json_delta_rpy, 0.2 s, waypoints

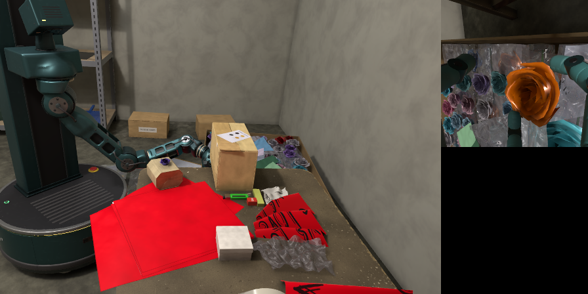R 548 438 348, 67 15 -73, -74 0 -68, 94, tips 0 -58 152, 46 27 153, -47 27 153. Camera 1221 -540 1064, -54 73 -42, 78 62 8

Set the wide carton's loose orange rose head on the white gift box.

{"arm": {"position": {"x": -36.8, "y": -28.8, "z": 10.9}, "rotation": {"roll": -0.1, "pitch": 0.0, "yaw": 0.0}, "grip": 0.62, "thumb": {"thumb_x": 0.0, "thumb_y": 0.2, "thumb_z": 0.0}, "index": {"index_x": -1.7, "index_y": -1.3, "index_z": -0.1}, "middle": {"middle_x": 2.0, "middle_y": -1.0, "middle_z": 0.0}}}
